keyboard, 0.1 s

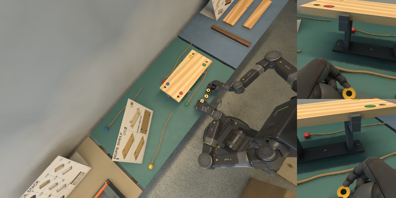R 327 1253 475, -60 76 -24, -38 0 93, 9, tips 15 30 124, 16 64 125, 6 44 69, -10 41 61, -21 40 55. L 263 1254 383, 14 77 62, 98 -1 -22, 9, tips 15 -29 124, 15 -63 125, 7 -44 68, -10 -40 60, -21 -40 55. Base. Camera 2162, -12 94 32, 99 13 0

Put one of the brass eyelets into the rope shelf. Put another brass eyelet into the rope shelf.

R> d3 r23 w3 e1 x9 thumb 0 -1 1 middle 0 0 -1 little -1 0 -2 L> a2 r24 s2 q1 x9 middle 0 0 -1 ring 0 0 -1
